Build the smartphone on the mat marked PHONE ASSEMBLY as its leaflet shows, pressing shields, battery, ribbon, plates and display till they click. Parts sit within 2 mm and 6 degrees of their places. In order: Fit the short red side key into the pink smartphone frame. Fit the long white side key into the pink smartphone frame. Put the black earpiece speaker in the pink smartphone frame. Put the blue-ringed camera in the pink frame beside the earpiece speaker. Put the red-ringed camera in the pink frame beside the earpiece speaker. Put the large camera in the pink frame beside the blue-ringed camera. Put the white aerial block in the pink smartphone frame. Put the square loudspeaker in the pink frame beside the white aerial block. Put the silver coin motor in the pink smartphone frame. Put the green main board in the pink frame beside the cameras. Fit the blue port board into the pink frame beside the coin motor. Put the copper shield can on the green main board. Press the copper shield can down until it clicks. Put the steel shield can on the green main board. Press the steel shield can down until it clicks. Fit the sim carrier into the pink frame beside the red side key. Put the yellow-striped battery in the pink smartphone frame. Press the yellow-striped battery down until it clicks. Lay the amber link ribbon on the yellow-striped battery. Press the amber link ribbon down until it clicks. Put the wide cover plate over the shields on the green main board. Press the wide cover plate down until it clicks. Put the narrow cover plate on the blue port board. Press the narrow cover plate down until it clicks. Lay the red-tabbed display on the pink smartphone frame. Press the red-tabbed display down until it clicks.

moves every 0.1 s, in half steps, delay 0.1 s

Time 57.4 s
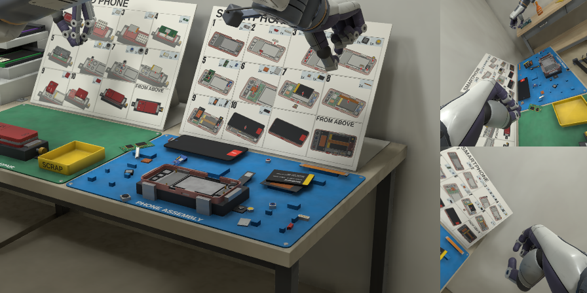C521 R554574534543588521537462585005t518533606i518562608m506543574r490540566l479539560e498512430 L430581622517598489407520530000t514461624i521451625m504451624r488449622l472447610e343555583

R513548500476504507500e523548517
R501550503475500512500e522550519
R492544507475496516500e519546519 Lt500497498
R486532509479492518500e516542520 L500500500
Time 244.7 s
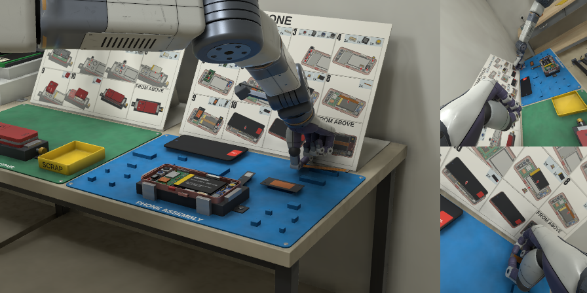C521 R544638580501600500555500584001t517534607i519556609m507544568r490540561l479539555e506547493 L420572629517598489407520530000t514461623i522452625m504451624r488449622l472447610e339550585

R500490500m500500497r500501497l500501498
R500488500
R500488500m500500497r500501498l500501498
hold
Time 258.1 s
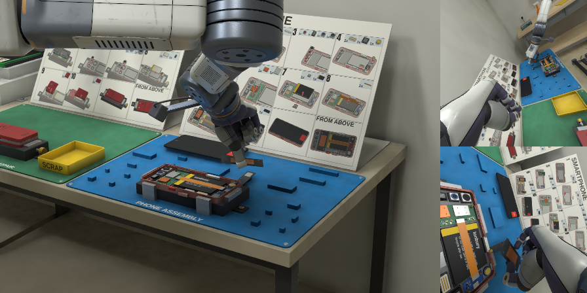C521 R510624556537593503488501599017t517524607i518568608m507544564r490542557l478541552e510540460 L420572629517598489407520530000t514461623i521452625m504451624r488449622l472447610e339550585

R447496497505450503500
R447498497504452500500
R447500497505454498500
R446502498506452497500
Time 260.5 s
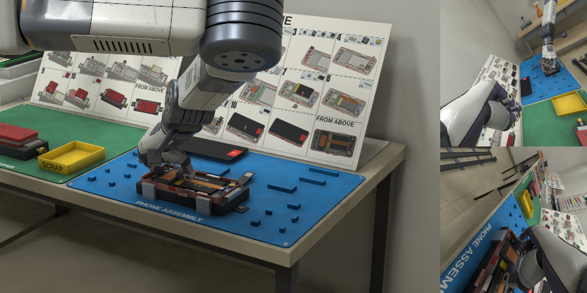C521 R482631556527587540416501555017t517524607i518568608m507544564r490542557l478541552e510542461 L420572629517598489407520530000t514461623i522452625m504451624r488449622l472447610e339550585

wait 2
Rt499503499i500496499
Rt500501500i500499500 Li500498500
R500496500t500499500i500501500
R500492500t500496500i500503500
R500488500t500495500i500505500
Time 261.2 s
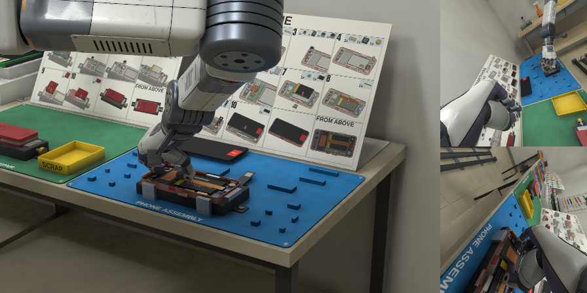C521 R482630556527587540416501555018t517523607i517569608m507544564r490542557l478541552e510542461 L420572629517598489407520530000t514461623i522452625m504451624r488449622l472447610e339550585

R502490501496500503500t500504500i500495500m500499510r500498509l501498508
R504494502484500509500t500506499i500495499
R503496504471500521500t500505499i500494499l500499506
R502498505465500527500t500503500i500495500
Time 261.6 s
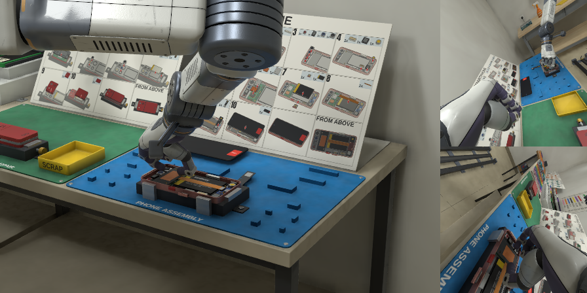C521 R482629556523592533416502554014t517526607i517566608m507543573r490540565l479539559e510541463 L420572628517598489407520530000t514461623i522452625m504451624r488449622l472447610e339550585

R502498505462500528500t500502500i500495500
R503498504463500526500t500502500i500495500
R503498504464500524500t501503500i501495500
R501498503478500515500t501504500i501495500
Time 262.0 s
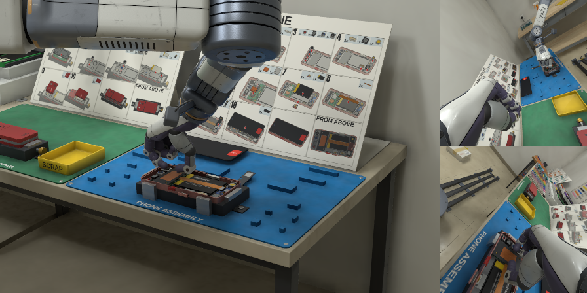C521 R482628556504600507416499554008t517529607i518560608m507543574r490540566l478539560e510542473 L420572629517598489407520530000t514461623i522452625m504451624r488449622l472447610e339550585

Rt500504500i500495500
Rt500504500i501495500
Rt500504500i501495500
Rt500504500
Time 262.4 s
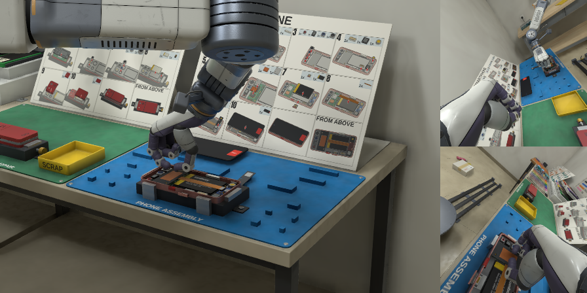C521 R481628556499600501416499554000t518534607i519553608m507543574r490540566l478539560e510543474 L420572629517598489407520530000t514461623i522452625m504451624r488449622l472447610e339550585

Rt500504500
Rt500504500i500499500
Rt500504500
R502500501498500499500t500505500
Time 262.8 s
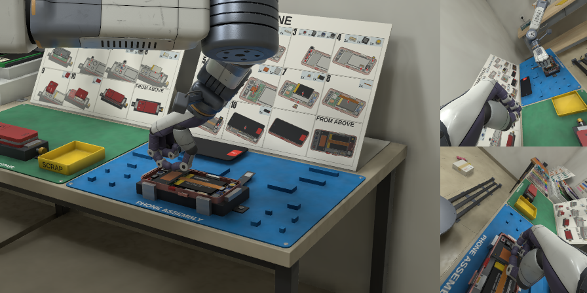C521 R482628556499600501416499554000t518538607i520552608m507543574r490540566l478539560e510543474 L420572629517598489407520530000t514461623i522452625m504451624r488449622l472447610e339550585

R501500503t500501499i500498499
R499502502t500502498i500497498m500500498r500501498l501500498
R500512500t500502498m500500497r500500497l501500497
R500520500m500500497
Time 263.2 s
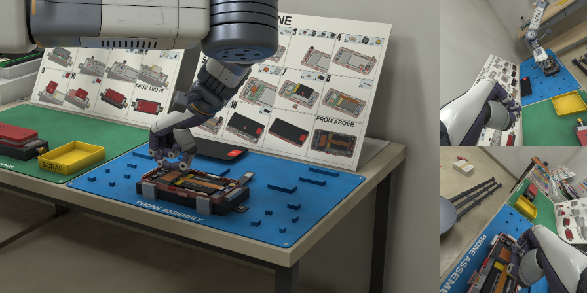C521 R482629556500600500416500554000t517539607i519551608m507543573r490540565l479539559e510543475 L420572629517598489407520530000t514461623i522452625m504451624r488449622l472447610e339550585

R500518500m500500497r500500497l500500498
R500514500r500501498l500501498
R500512500m500501498r500501498
R501516498t501504498i501496499m500501498r500501498l500501498
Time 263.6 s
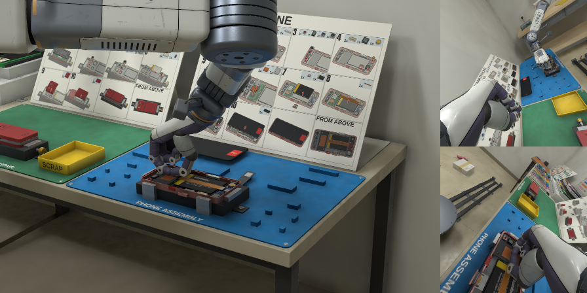C521 R481631556500600500416500554000t517539606i519551607m507543570r490540562l478540556e510544476 L420572629517598489407520530000t514461623i522452625m504451624r488449622l472447610e339550585

R501520498m500500497r500501498l500501498
R501522498m500500497r500501498l500501498
R502522496i500497499r500501498
Rm500501498r500501498l501500499
